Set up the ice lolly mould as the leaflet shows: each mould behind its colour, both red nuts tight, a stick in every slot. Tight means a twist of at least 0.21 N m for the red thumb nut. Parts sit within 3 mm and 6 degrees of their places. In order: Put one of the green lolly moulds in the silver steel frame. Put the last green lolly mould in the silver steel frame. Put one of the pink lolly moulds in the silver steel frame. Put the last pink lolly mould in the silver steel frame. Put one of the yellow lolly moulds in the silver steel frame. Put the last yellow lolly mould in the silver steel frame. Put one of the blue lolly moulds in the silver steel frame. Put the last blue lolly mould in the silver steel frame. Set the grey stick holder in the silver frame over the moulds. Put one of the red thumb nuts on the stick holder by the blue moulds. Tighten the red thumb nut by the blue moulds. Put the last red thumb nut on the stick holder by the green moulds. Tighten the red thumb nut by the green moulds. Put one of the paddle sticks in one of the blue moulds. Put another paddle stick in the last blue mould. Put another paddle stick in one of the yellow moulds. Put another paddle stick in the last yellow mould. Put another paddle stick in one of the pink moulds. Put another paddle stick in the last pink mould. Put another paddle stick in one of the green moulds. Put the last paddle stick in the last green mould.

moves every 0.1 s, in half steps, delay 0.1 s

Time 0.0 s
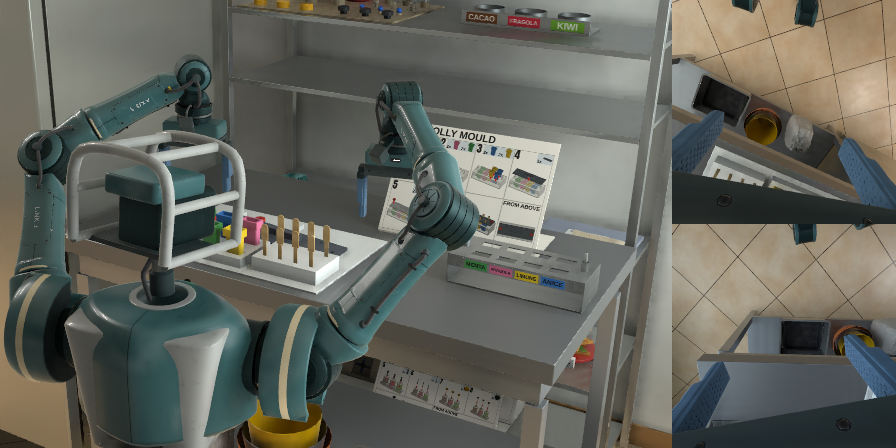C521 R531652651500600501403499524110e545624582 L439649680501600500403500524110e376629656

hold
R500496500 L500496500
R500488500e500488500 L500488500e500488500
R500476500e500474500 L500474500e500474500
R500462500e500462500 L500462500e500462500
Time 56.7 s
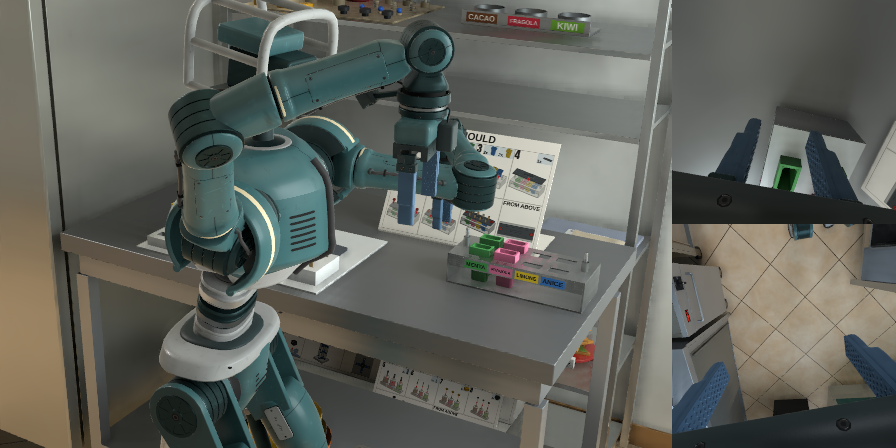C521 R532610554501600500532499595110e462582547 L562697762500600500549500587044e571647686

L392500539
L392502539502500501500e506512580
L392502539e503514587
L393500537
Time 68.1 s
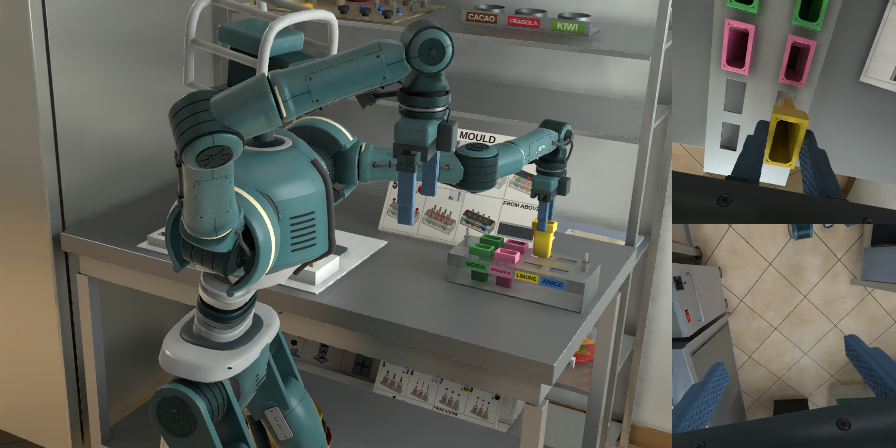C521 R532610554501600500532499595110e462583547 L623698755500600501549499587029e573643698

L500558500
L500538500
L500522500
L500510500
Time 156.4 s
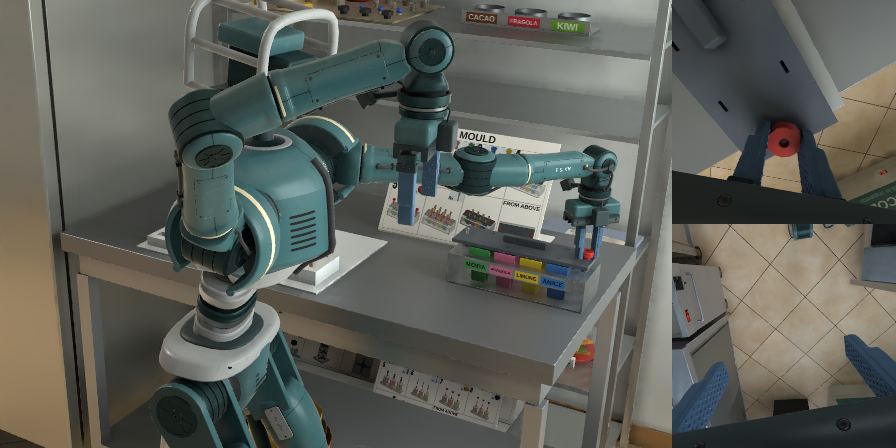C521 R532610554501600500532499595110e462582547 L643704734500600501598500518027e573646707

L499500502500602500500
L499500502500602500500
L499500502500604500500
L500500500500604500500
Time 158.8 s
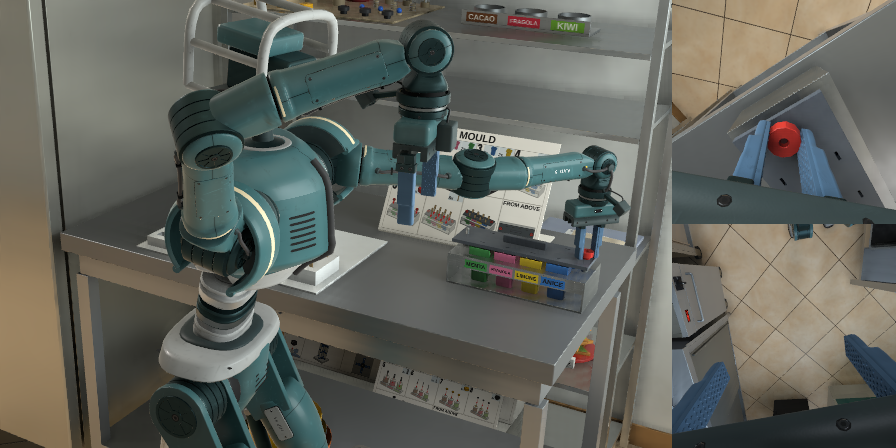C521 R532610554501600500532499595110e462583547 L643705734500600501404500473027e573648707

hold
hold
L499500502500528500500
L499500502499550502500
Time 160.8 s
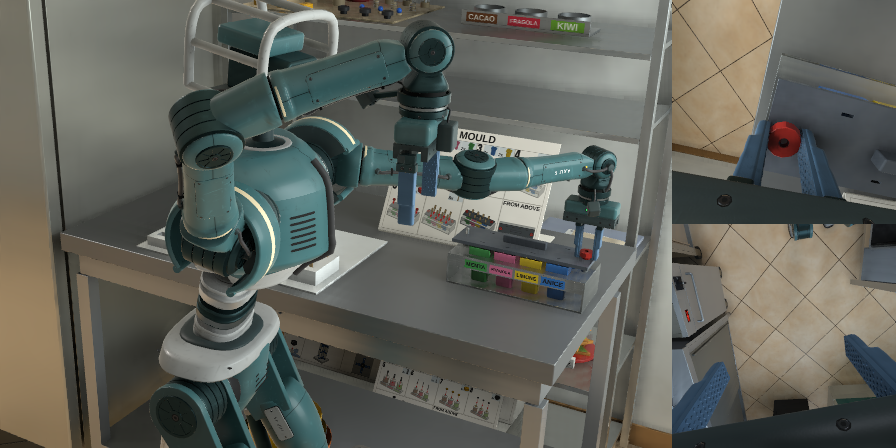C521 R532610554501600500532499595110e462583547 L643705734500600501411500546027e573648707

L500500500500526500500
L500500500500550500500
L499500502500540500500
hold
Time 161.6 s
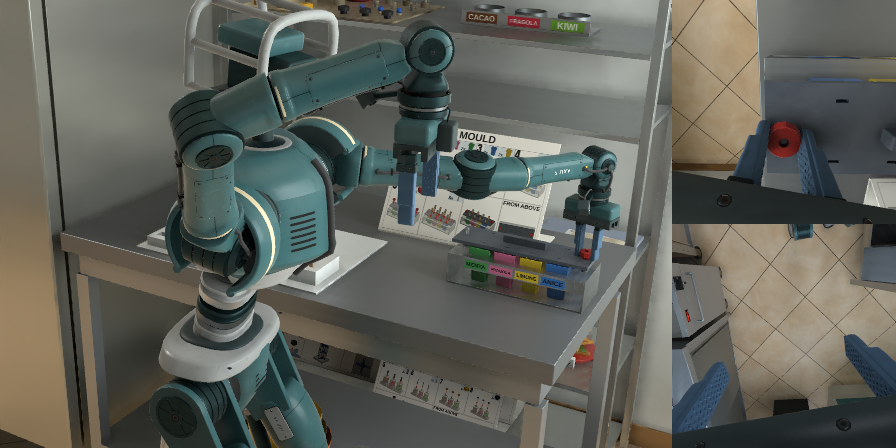C521 R532610554501600500532499595110e462583547 L643705734500600501425500566027e573648707

L500500500
hold
L500500500500476500500
L500500500500436500500
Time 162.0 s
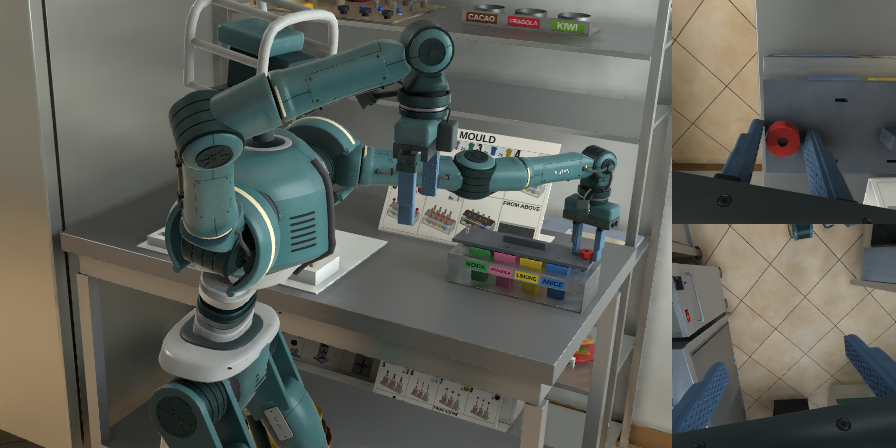C521 R532610554501600500532499595110e462583547 L643705734500600501424500565039e573648707

L501498498500406500500
L501498498500396500500
L500500500500396500500
L500502500500396500500
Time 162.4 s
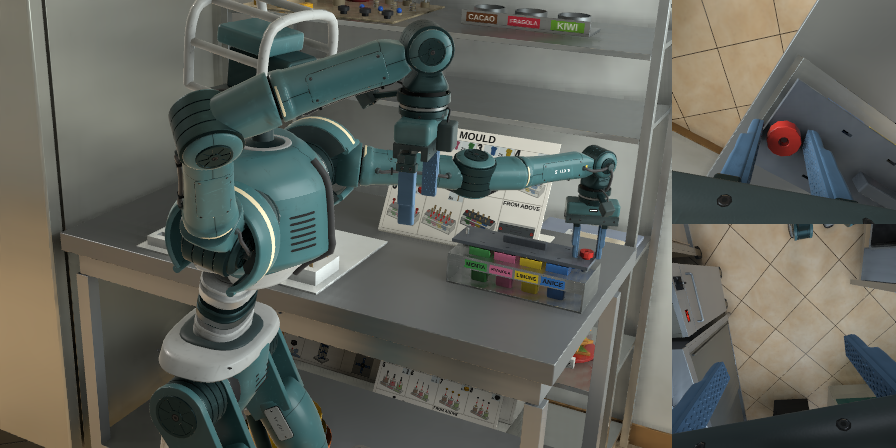C521 R532610554501600500532499595110e462583547 L643704734500600501400500505039e573648707

L500500500500406500500
L500500500500426500500
L500500500500454500479
hold
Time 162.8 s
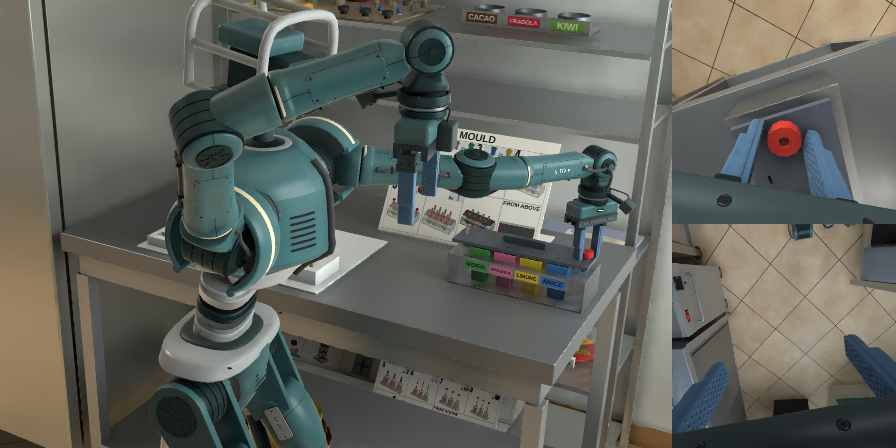C521 R532610554501600500532499595110e462583547 L643705734500600501415500447039e573648707

hold
hold
hold
hold
L499500502500508500500
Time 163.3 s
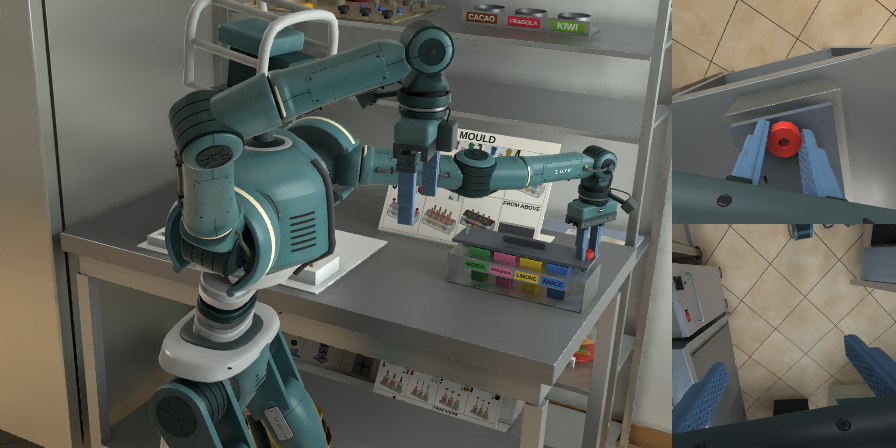C521 R532610554501600500532499595110e462583547 L643705734500600501417500444028e573648707

L499500502500516500500
hold
hold
hold
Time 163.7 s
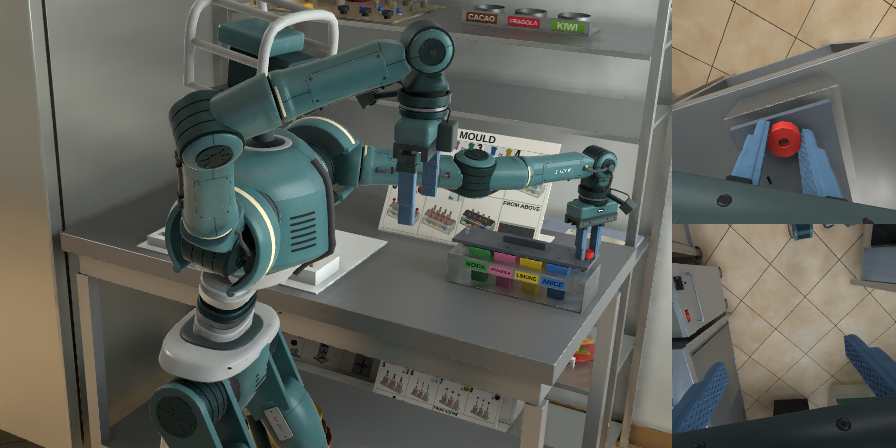C521 R532610554501600500532499595110e462583547 L643705734500600501413500450028e573648707

L500500500500528500500
L500500500500552500500
L499500502500542500500
hold
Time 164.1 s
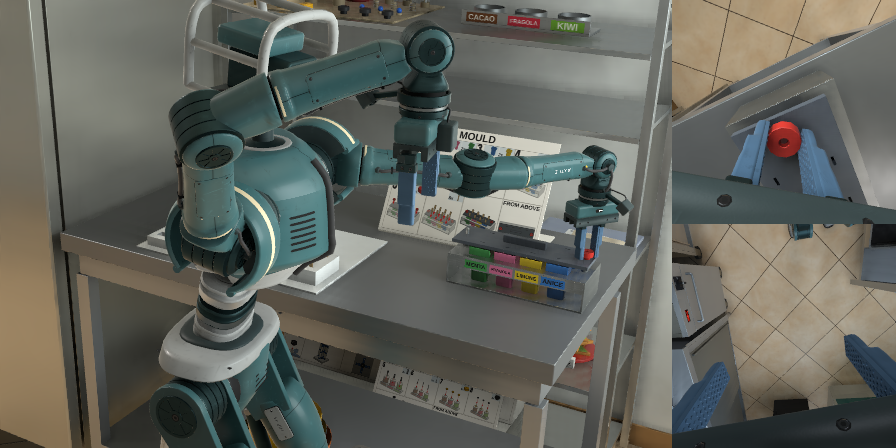C521 R532610554501600500532499595110e462583547 L643705734500600501406500466028e573648707

hold
hold
L500500500500528500500
L500500500500550500500
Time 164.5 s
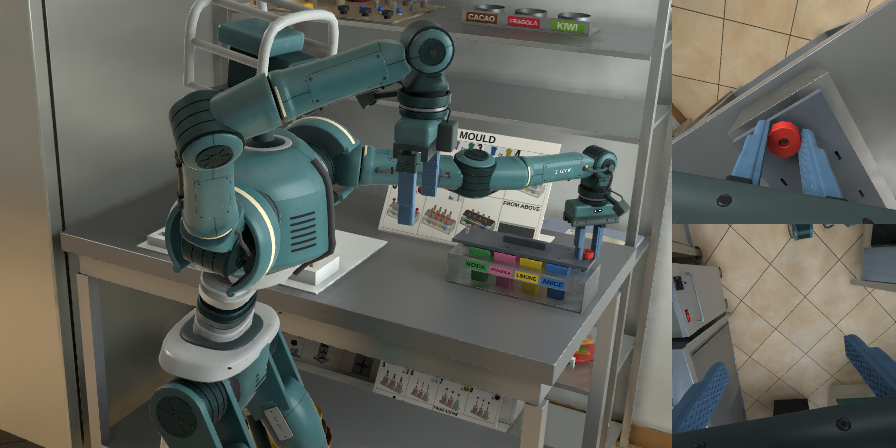C521 R532610554501600500532499595110e462583547 L643705734500600501404500473028e573648707

L499500502500540500500
hold
L499500502500504500500
hold
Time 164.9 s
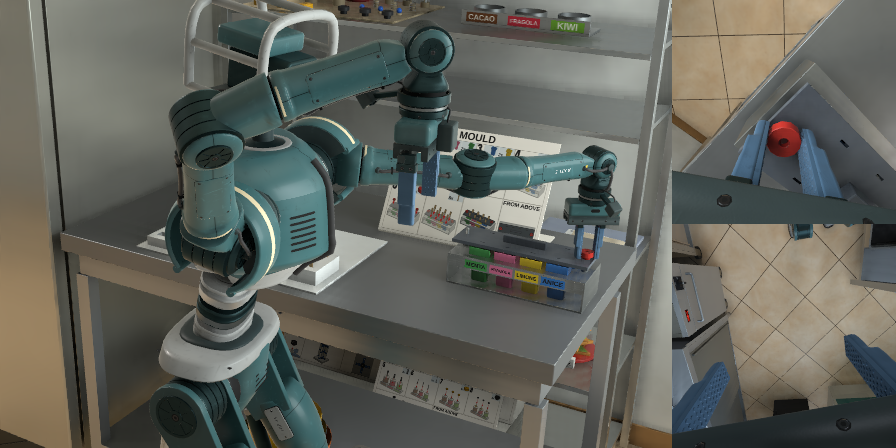C521 R532610554501600500532499595110e462583547 L643705734500600501400500497028e573648707

hold
L500500500500516500500
L500500500500530500500
L499500502500524500500
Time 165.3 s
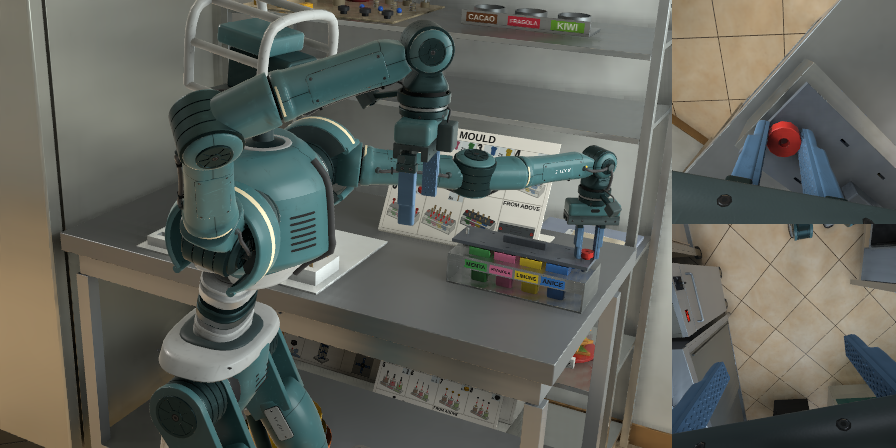C521 R532610554501600500532499595110e462583547 L643705734500600501400500502028e573648707

hold
L499500502500504500500
hold
hold
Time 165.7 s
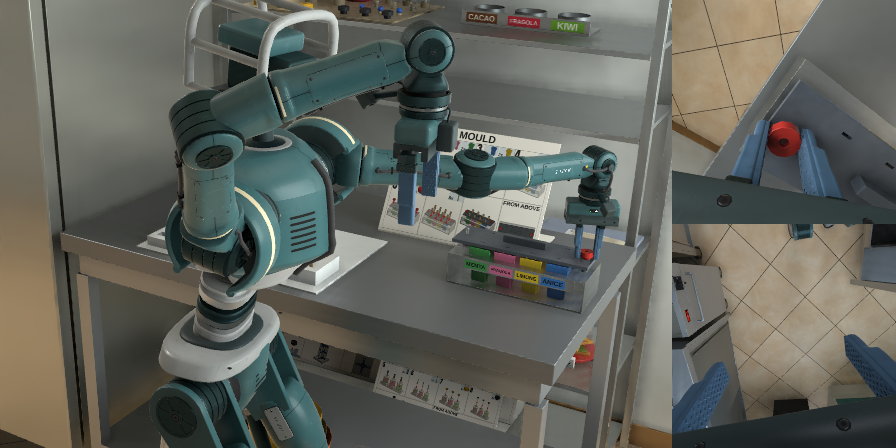C521 R532610554501600500532499595110e462583547 L643705734500600501401500512028e573648707

L500500500500502500515
L500500500500500500511
hold
hold
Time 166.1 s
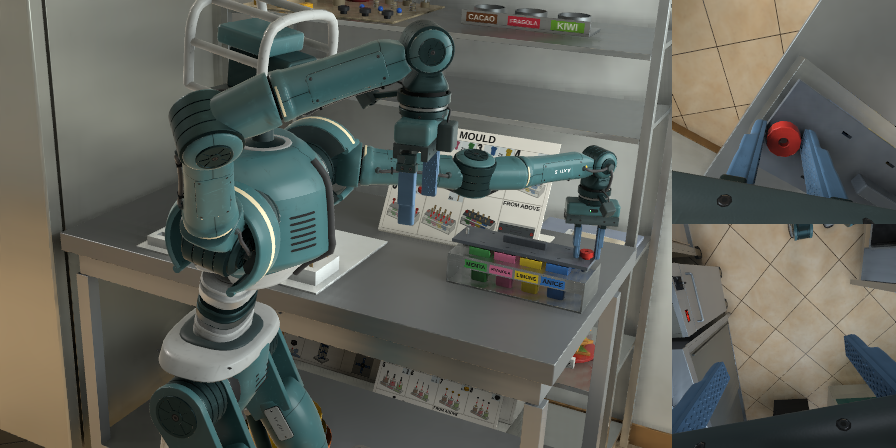C521 R532610554501600500532499595110e463583547 L643705734500600501401500512038e573648707

hold
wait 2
L500484500
L496468503500500500506
L478462511502490501500
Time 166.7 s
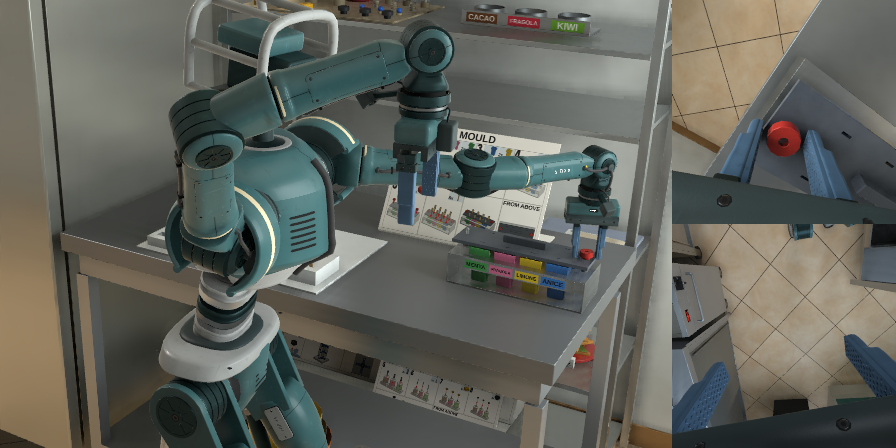C521 R532610554501600500532499595110e462583547 L643704734500600501401500512039e573647707

L457466518502480501500
L436474528502472501497e494512432
L417486539503462499500
L402498546503456499500
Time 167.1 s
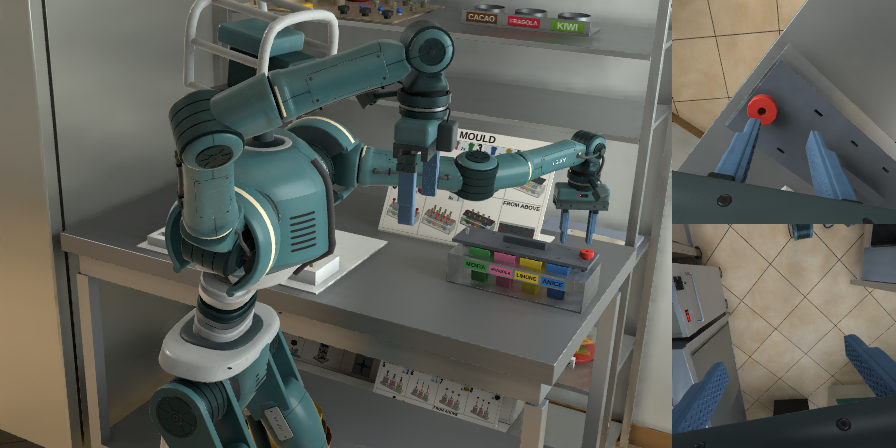C521 R532610554501600500532499595110e462583547 L635696738500600501400500500042e573647696

L397502548504454502500
L396502550504452502500
L397502548504452502500
L395502547504452500500
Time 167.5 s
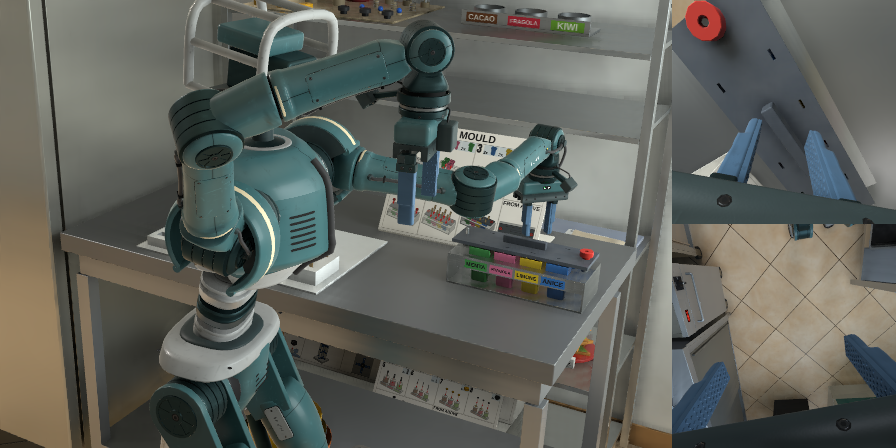C521 R532610554501600500532499595110e462582547 L614696748500600504405501468042e570651686

L396502550504452500500
L396502550504452500500
L396502550504452500500
L397500548503454499500
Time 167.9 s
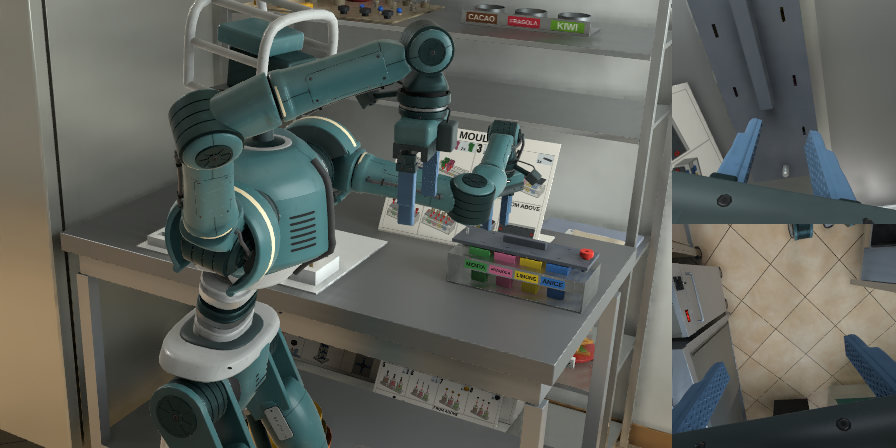C521 R532610554501600500532499595110e462582547 L593696758499600506422503438042e569654684

L396500550503454499500
L398500551503454499500
L398502551505452498500
L398502549505452498500
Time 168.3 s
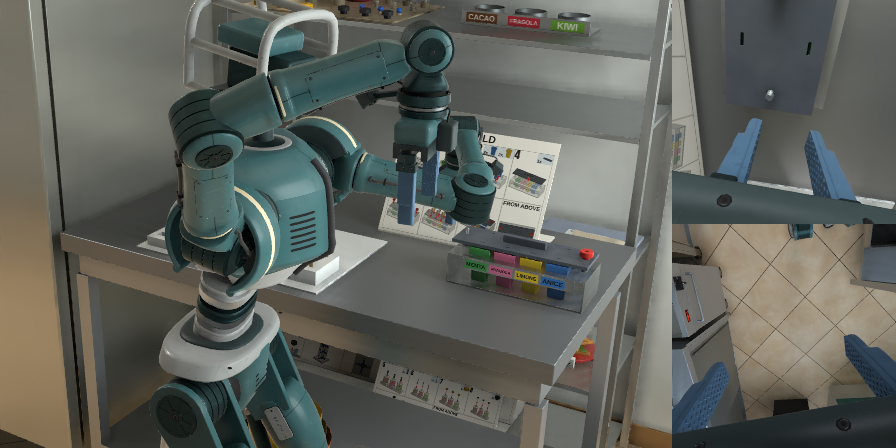C521 R532610554501600500532499595110e462583547 L571696768498600508447506416042e571655690

L397500548504454497500
L397500548504454497500e504508567
L397500548505454496500e500510574
L398500549506454496500e496502581
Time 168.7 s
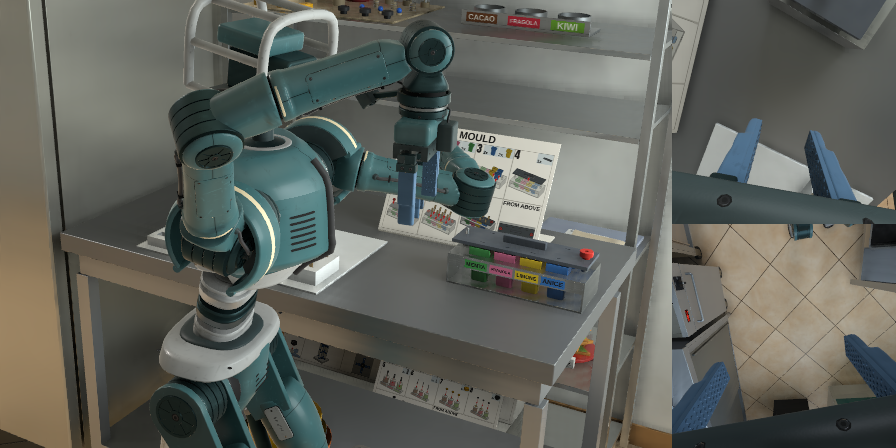C521 R532610554501600500532499595110e462583547 L546696780498599511483510402042e572657706

L398500549505454496500e495494585
L398500549505454496500e487496590
L397500548505454496500
L397500548505454496500
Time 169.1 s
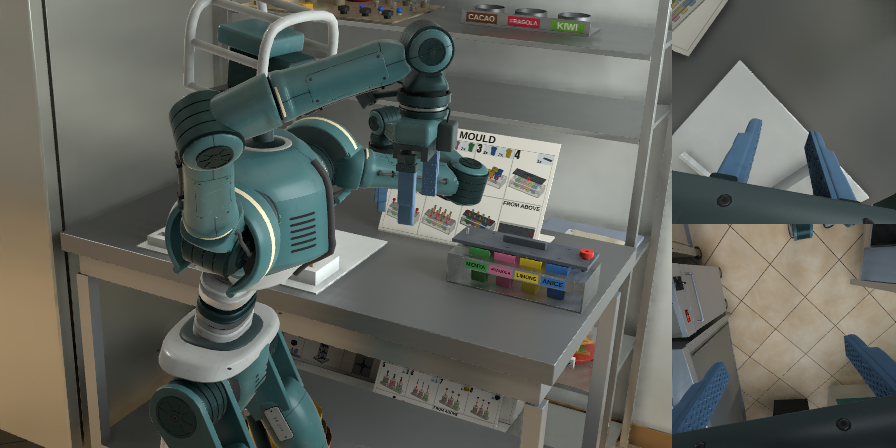C521 R532610554501600501532499595110e463583547 L528696789497599513512513402042e570656720

L398500546505454496500
L398500549505454496500
L398500549505454494500
L397500548505454494500
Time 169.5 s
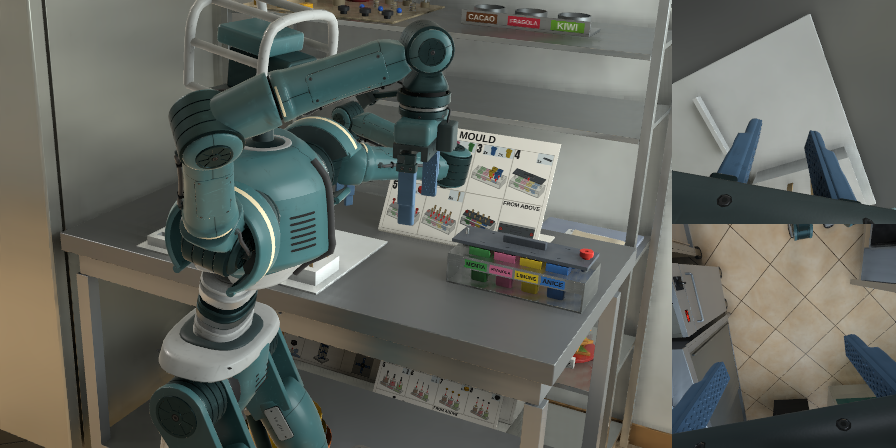C521 R532610554501600501532499595110e462583547 L506696799496599515544515412042e563653741

L397500548505454494500
L398500549505454494500
L398500549505454494500
L399500547505454494500
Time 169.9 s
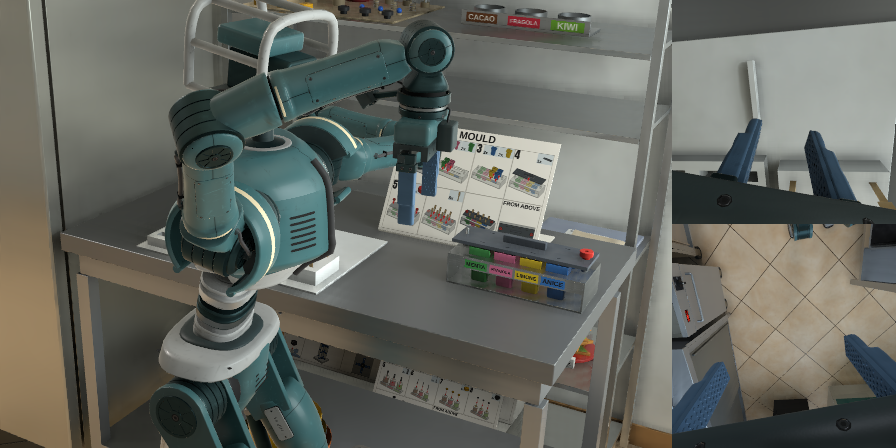C521 R532610554501600501532499595110e463583547 L482696810496598518575515435042e546648764

L398500546505456494500
L397498548506456492500
L398498549506454492500
L398500549506454492500
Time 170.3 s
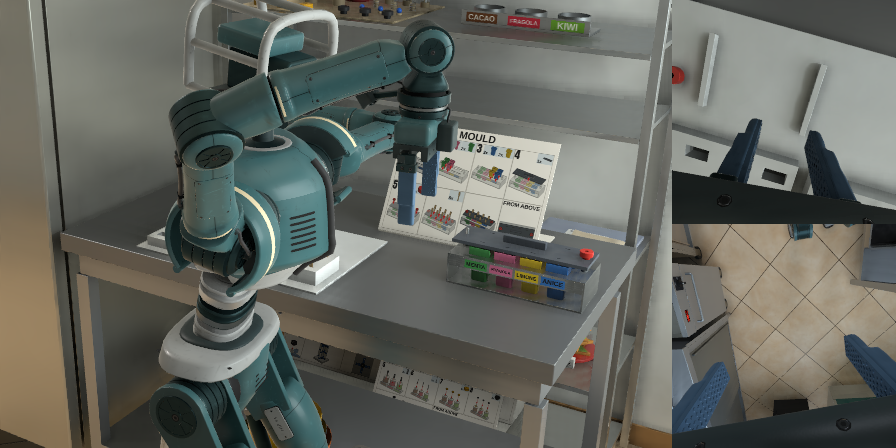C521 R532610554501600501532499595110e463583547 L463696819496598519591512460042e532645774

L398500549506454492500
L398506549506452492500
L402518551507450490500
L413538552507454490500
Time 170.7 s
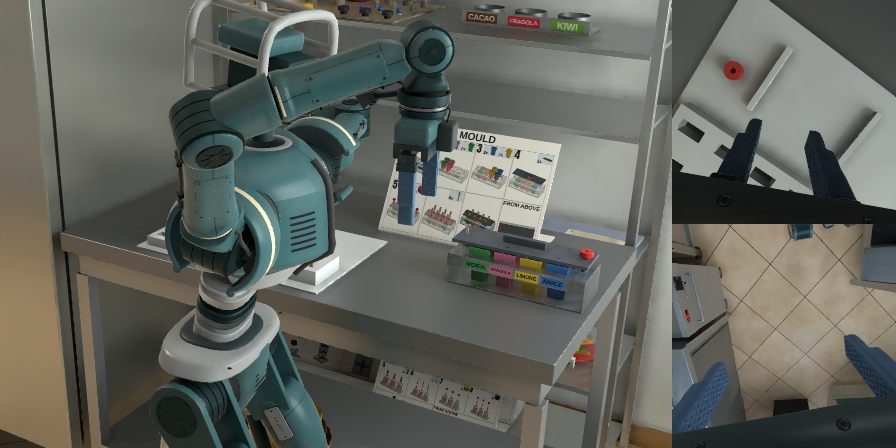C521 R532610554501600501532499595110e463583547 L439697830495597522600506498042e504641782

L427558550505468494500e402504503
L447572542504482497500e413514498
L467574533e430520496
L485564524
